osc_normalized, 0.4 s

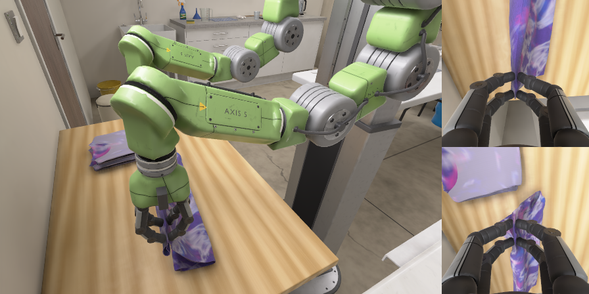R 487 -122 134, 4 0 -100, -100 2 -4, 0, tips 19 -9 144, 18 7 144, -18 8 144, -18 -9 144. L 494 224 134, 4 0 -100, -100 2 -4, 0, tips 18 9 145, 18 -7 144, -18 -8 144, -18 8 144. Base. Camera 493 528 518, -27 -78 -57, -95 32 1

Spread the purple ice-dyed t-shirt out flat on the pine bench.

[0.075, 0.005, -0.075, 0.000, 0.045, -0.001, 1.00, 0.000, 0.000, 0.000, 0.000, 0.000, 0.000, 0.000, 0.000, 0.000, 0.000, 0.000, 0.000, 0.072, -0.003, -0.070, -0.006, 0.037, -0.002, 1.00, 0.000, 0.000, 0.000, 0.000, 0.000, 0.000, 0.000, 0.000, 0.000, 0.000, 0.000, 0.000, 0.000, 0.000, 0.000]
